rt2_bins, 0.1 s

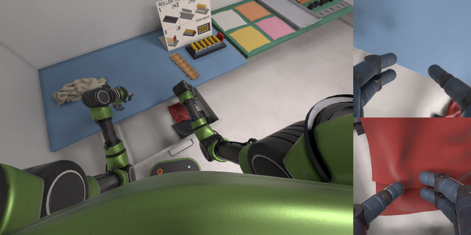R 538 -157 727, -1 4 -100, -34 94 4, 19, tips 0 -19 145, 12 17 147, -12 17 147. L 507 220 902, 24 9 -97, 63 -77 9, 39, tips 0 29 146, 12 -27 147, -12 -27 147. Base. Head -9 66. Camera 92 -8 1544, 40 -6 -91, -15 -99 0

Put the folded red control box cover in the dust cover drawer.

0 127 128 128 128 128 128 199 128 128 128 128 129 128 128 129 128 128 128 128 128 128 128 174 128 128 128 128 128 128 128 128 128 128 128 128 128 128
